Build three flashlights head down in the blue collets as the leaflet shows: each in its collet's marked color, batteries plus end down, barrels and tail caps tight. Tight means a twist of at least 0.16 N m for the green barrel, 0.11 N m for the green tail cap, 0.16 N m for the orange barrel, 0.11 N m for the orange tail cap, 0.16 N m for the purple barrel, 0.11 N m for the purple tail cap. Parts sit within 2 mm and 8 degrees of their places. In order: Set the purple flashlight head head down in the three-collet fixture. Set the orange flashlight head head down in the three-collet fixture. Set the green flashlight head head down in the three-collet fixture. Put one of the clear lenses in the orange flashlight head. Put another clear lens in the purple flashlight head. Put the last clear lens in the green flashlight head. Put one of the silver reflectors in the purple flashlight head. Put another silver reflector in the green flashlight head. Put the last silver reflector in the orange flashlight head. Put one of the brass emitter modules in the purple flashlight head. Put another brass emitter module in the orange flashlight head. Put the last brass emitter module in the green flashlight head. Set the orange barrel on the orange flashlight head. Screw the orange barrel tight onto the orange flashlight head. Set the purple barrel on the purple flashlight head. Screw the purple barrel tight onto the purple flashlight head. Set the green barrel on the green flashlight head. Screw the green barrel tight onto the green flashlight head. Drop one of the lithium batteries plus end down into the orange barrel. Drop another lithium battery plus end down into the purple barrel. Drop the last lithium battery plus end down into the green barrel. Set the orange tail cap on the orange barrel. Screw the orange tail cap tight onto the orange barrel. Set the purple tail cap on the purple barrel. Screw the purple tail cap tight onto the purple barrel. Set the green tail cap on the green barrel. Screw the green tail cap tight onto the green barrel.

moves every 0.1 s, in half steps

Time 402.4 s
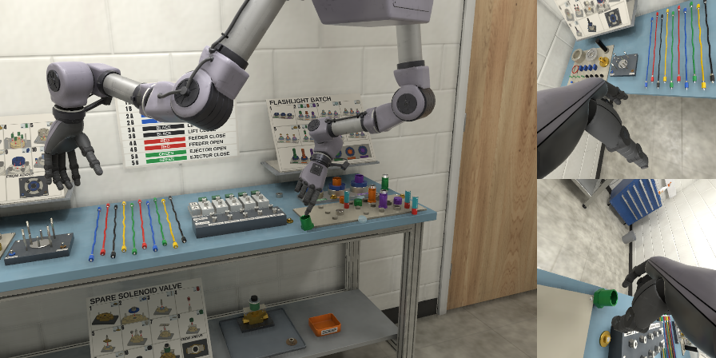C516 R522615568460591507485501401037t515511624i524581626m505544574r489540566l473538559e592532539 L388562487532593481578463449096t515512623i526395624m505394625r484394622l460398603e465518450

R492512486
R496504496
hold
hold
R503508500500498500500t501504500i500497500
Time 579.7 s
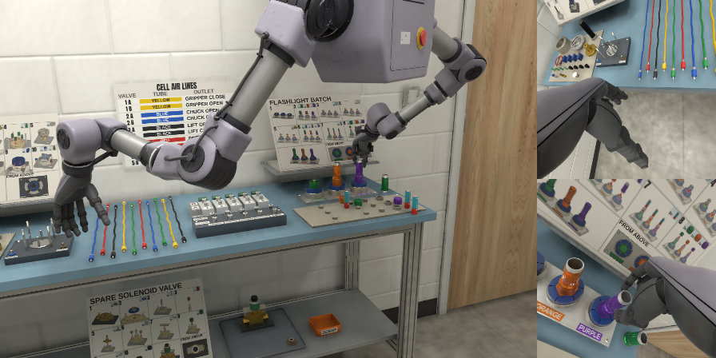C516 R582602654501600501463499593021t515522625i523572626m505543574r489540566l473538559e648510594 L388593487532593481578463449096t515512623i526395624m505394625r484394622l460398603e465548451

R496500501499436501500
R497502500497464500500
R500502500
hold
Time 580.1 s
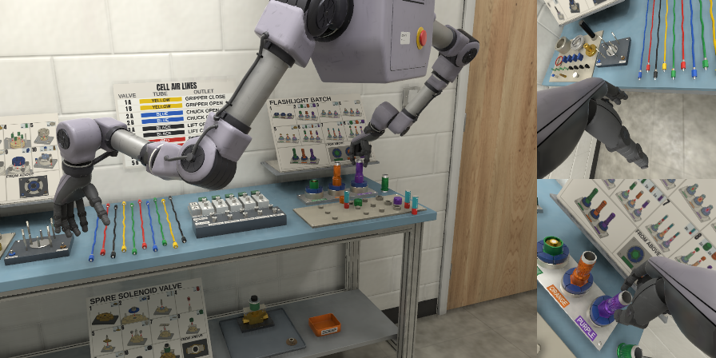C516 R581602654501600500444500583021t515522625i523572626m505543574r489540566l473538559e646498603 L388593487532593481578463449096t515512623i526395624m505394625r484394622l460398603e465548451

hold
R499500501500502503500t500503500i500497500
Rt500506500i499494500
R500500500t500506500i499493500
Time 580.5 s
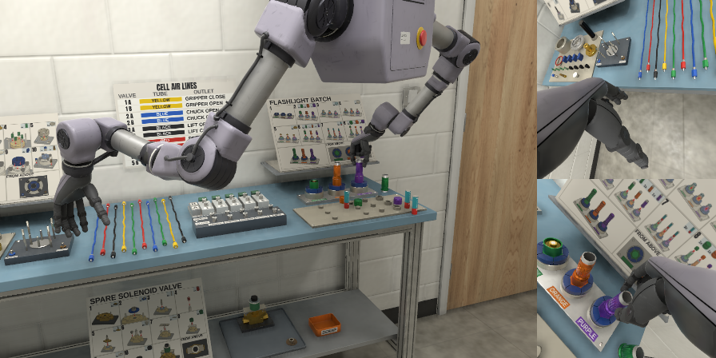C516 R581602654499600500445500583015t515526625i522567626m505543574r489540566l473538559e646499602 L388593487532593481578463449096t515512623i526395624m505394625r484394622l460398603e465548450

Rt500505500i499493500
Ri499493500
R500500500500504500500t500504499i499495499
R500498500500520500500t501509498i500492497m500500498r500501498l500500499
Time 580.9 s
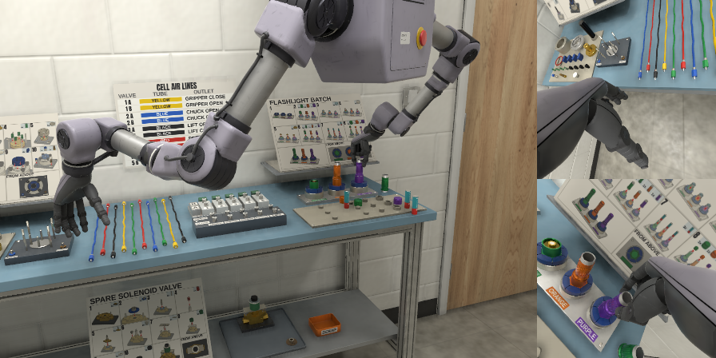C516 R581602654499600500446499584012t515527625i522564627m505543574r489540566l473538559e646499602 L388593487532593481578463449096t515512623i526395624m505394625r484394622l460398603e465548450

R501500499500540500500t501514496i499489495m500500497r500500497l500500497
R503500497500566500500m500500497r500500497
R502502496500586500500t503514496i499487496m500500497r500500497l500500498
R499502493499598499500m500500497r500500497l500500498
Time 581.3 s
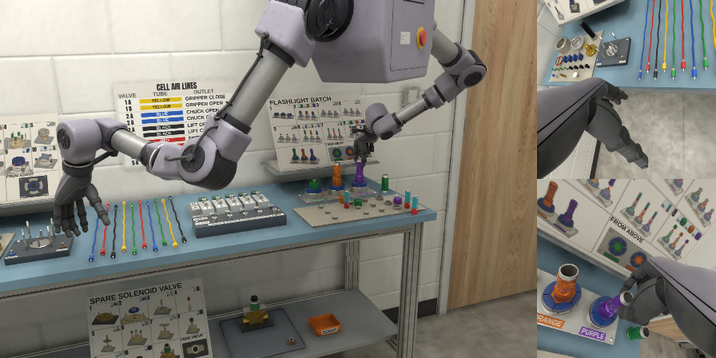C516 R582602654499600501493499600009t513529624i522564626m505543570r489540562l473538556e648514591 L388593487532593481578463449096t515512623i526395624m505394625r484394622l460398603e465548450

R497502491499604499500t505512497m500500497r500500497l500500498
R496500493499604499500
R497500494499602499500m500500497r500501497l500501498
R496500496499604499500
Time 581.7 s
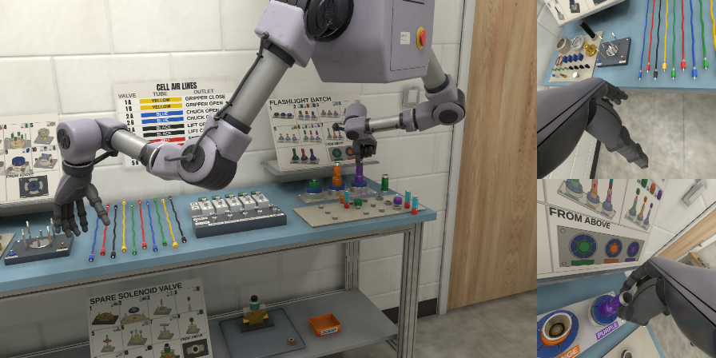C516 R581602653499600500560501580010t514529624i522564626m505544566r488541558l473538553e632541579 L388593487532593481578463449096t515512623i526395624m505394625r484394622l460398603e465548450

R496502496499598499500m500500497r500501498l500501498
R494500497499582499500
R497500497499560496500m500501498r500501499l500501499
R499502499500534497500
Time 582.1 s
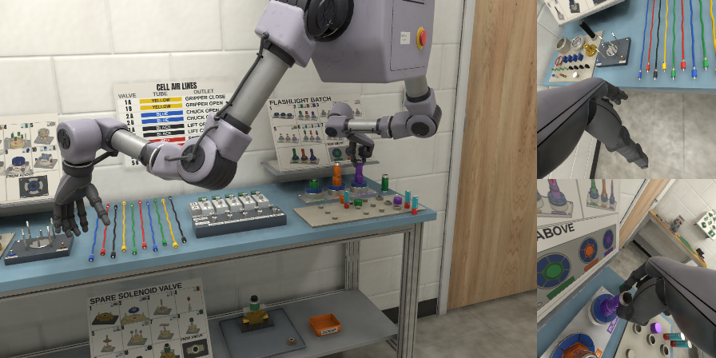C516 R581602652499600500591501542010t514529624i522564626m505544564r488542557l473539552e614550581 L388593487532593481578463449096t515512623i526395624m505394625r484394622l460398603e465548451

hold
R501502499500504500500
hold
hold
R500500500500498500500t503509498i499490497r500501499l500501499
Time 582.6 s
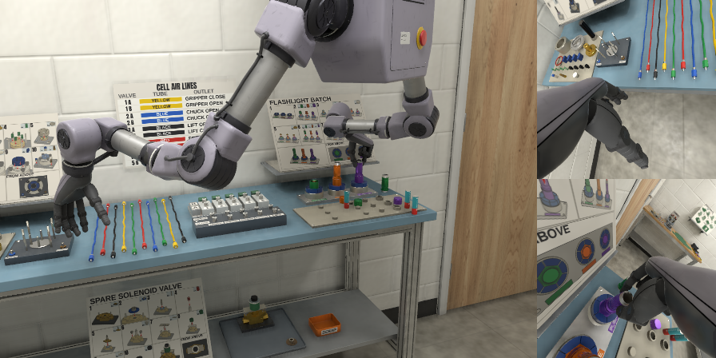C516 R581602652500600501593500536010t514529624i522564626m505545563r488542556l472539552e612551582 L388593487532593481578463449096t515512623i526395624m505394625r484394622l460398603e465548450

Rt501503499i500496499r500501500l500500499
Rt500499500i500501500r500499500l500499500
R500502500499496501500r500499501l500499501
R501502499500478500500i500501500
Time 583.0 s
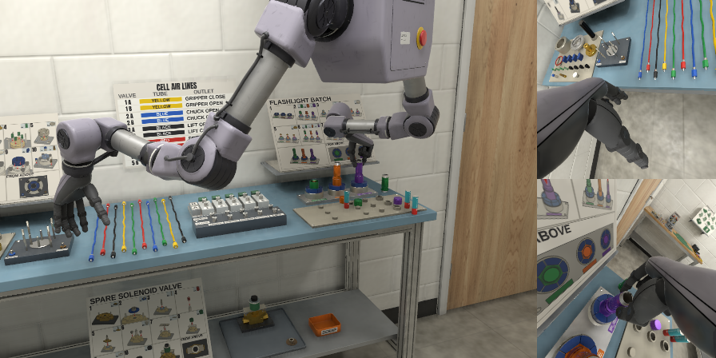C516 R581602652499600500592500538013t514527624i522566626m505545563r488542556l472539551e613551582 L388593487532593481578463449096t515512623i526395624m505394625r484394622l460398603e465548450

R503500500500458500500t500499500
R503500500500432500500t500497500i500502500
R504500504500412500500t500494500i500507500m500499503r500499502l500500502
R506500503501404501500t501495500i501506500m500500506r500499505l500499505
